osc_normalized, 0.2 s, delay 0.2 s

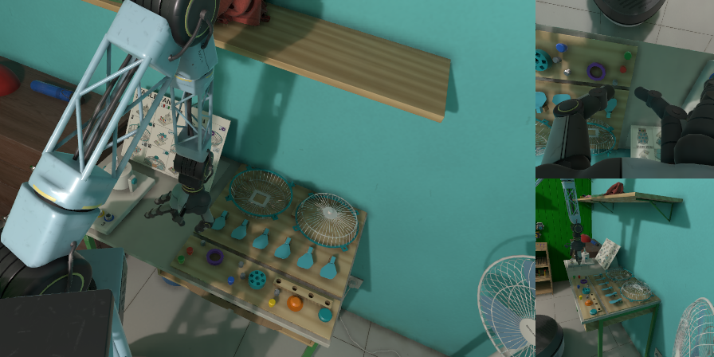R 415 -266 181, 2 4 -100, 46 89 5, 33, tips 0 -29 176, 30 125 157, 0 27 178, -30 125 157. Camera -314 -244 1151, 67 -22 -71, -18 -97 14

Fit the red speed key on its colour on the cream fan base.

[-0.002, 0.002, -0.113, 0.000, 0.000, 0.000, 0.55, 0.000, 0.000, 0.000, 0.000, 0.000, 0.000, 0.000, 0.000, 0.000, 0.000, 0.000, 0.000]
